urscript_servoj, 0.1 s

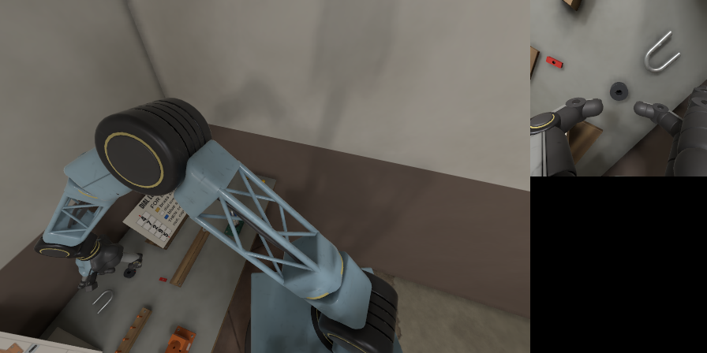R joints -59 46 24 93 -24 45 -8, 246 705 58, 0 1 -100, -18 98 1, 45, tips 0 -35 158, 30 119 162, 0 33 160, -30 125 157. Torso joints 452. Base. Camera 17 201 819, 64 -3 -76, -4 -100 0
servoj([-1.0273, 0.8096, 0.4125, 1.6178, -0.4107, 0.7894, -0.1415])
rq_move(179)
set_thumb([0.000, -0.035, 0.158])
set_index([0.030, 0.119, 0.162])
set_middle([0.000, 0.033, 0.160])
set_ring([-0.030, 0.125, 0.157])
set_torso([0.452])
set_base([0.000, 0.000, 0.0000])

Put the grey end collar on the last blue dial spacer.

servoj([-1.0391, 0.8343, 0.3943, 1.6256, -0.4215, 0.7424, -0.1167])
set_index([0.030, 0.124, 0.157])
set_base([0.000, 0.000, 0.0003])
